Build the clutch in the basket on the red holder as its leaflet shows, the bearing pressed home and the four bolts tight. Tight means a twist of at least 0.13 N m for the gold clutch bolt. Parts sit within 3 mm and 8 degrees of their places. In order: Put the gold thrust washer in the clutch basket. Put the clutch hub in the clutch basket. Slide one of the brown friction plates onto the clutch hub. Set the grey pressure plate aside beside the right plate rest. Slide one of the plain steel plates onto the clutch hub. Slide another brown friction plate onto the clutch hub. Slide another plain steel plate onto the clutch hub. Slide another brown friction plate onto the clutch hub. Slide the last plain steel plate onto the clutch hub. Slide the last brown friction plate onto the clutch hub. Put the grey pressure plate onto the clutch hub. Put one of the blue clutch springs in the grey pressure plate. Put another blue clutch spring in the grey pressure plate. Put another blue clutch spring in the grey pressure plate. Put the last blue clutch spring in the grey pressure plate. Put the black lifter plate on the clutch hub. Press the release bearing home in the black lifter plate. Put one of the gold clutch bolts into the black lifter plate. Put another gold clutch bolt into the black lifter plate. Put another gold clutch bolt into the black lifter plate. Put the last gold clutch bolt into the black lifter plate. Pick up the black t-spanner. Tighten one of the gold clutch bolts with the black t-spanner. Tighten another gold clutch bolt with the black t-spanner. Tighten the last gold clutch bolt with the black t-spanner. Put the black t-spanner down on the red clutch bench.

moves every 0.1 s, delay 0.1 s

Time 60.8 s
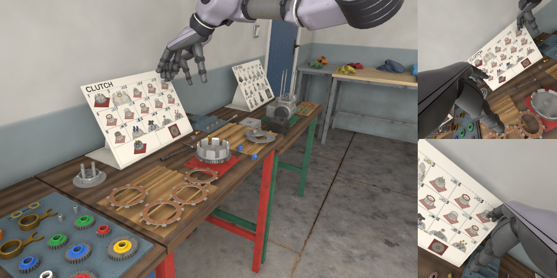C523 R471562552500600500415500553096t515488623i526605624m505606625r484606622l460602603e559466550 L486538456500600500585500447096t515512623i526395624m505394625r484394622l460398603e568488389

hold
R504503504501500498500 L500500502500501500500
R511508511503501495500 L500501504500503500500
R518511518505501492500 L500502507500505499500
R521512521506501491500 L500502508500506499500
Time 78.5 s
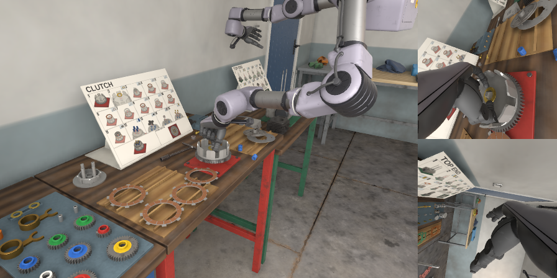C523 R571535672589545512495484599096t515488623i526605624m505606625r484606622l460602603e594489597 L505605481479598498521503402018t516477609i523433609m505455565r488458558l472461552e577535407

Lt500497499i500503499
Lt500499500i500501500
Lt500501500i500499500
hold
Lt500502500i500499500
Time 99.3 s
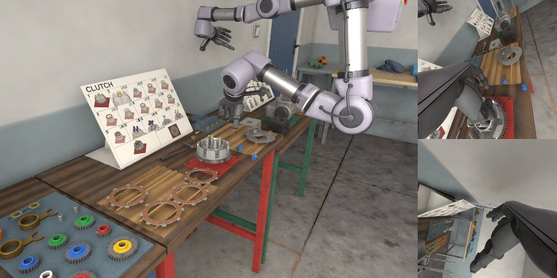C523 R529535646586545525481484597096t515488623i526605624m505606625r484606622l460602603e563489576 L524586483499600499502499400012t516472608i523435609m505457575r489460566l473462559e592552424

hold
L491500495500494500500
L481500489499488500500
L472500482498482500500
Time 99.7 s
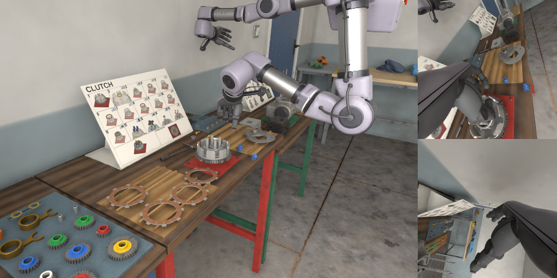C523 R529535647586545525481484597096t515488623i526605624m505606625r484606622l460602603e563489576 L522586482500600499507499400013t516473608i523434609m505457575r489460566l473462560e591552422

L466500479499477500500
L463501477499475501500
L463502476498475501500
L462505477498474500500
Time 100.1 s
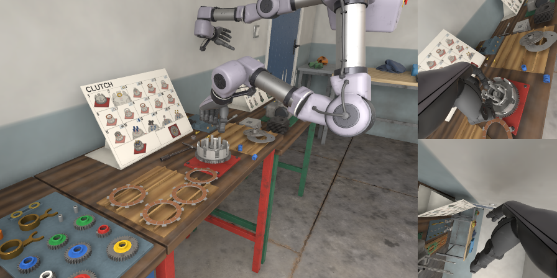C523 R529535646586545525481484597096t515488623i526605624m505606625r484606622l460602603e563489576 L507586472501600497540497408013t516473608i523434609m505457575r489460566l473462560e583549409

L463510478498475500500
L466523479498477500500
L472535483499481500500
L484542490499488501500
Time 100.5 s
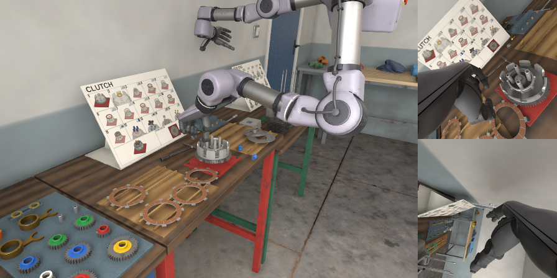C523 R528535646586545525481484597096t515488623i526605624m505606625r484606622l460602603e563489576 L492593463504600495568494427013t516473608i523434609m505457575r489460566l473462560e575547404

L493543496499494501500
L499535499
L500525500
L500513500
